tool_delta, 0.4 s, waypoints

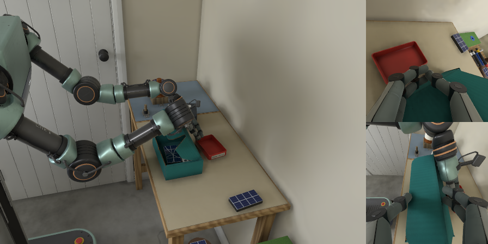R -12 638 930, -9 67 73, 95 -17 27, 60, tips 0 -39 146, 12 38 146, -12 38 146. L 94 738 996, 56 74 -38, -17 -34 -92, 0, tips 0 5 145, 12 -5 146, -12 -4 147. Base. Camera 836, 2 56 83, 100 -4 0

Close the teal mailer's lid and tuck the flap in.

R482480517498500498501t500500500i500500500m500500500 L482496511t500483490i500513493m500514492 B500500500
